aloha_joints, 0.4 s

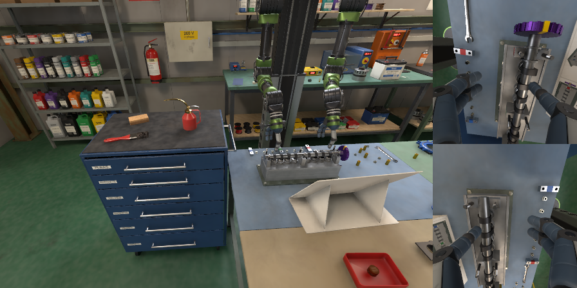R joints 4 -8 99 8 -56 166, 470 -237 191, -6 0 -100, -99 -13 6, 78, tips 0 -49 145, 12 46 145, -12 46 145. L joints -27 -3 94 -18 -59 -148, 465 54 190, -6 -1 -100, 100 0 -6, 79, tips 0 50 145, 12 -47 145, -12 -46 145. Torso joints 841. Base. Camera 1370 -577 802, -83 4 -56, 6 100 -2
[-0.473, -0.048, 1.648, -0.319, -1.033, -2.580, 0.63, 0.000, 0.050, 0.145, 0.012, -0.047, 0.145, -0.012, -0.046, 0.145, 0.071, -0.131, 1.735, 0.145, -0.982, 2.902, 0.62, 0.000, -0.049, 0.145, 0.012, 0.046, 0.145, -0.012, 0.046, 0.145, 0.841, 0.000, 0.000, 0.000]

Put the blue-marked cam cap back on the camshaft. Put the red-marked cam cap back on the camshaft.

[-0.609, -0.278, 1.751, -0.459, -0.937, -2.359, 0.68, 0.000, 0.052, 0.146, 0.012, -0.051, 0.147, -0.012, -0.052, 0.147, 0.237, -0.345, 1.856, 0.239, -0.879, 2.749, 0.68, 0.000, -0.053, 0.145, 0.012, 0.051, 0.147, -0.012, 0.051, 0.147, 0.841, 0.000, 0.000, 0.000]
